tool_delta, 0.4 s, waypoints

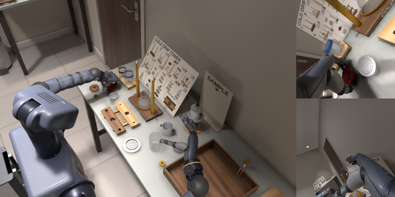R 90 834 628, -70 5 71, 63 -43 65, 96, tips 15 -12 123, 21 106 124, 4 106 125, -13 107 122, -28 104 102. L -231 1230 1262, -17 94 31, -88 0 -47, 52, tips 15 -11 125, 24 -77 126, 6 -78 125, -10 -40 66, -22 -39 59. Base. Camera 1251, 0 73 68, 100 0 0

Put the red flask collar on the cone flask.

R500500500 L497500485500500500483t501480498i499509499m500510498r500500495l501500497 B500500500
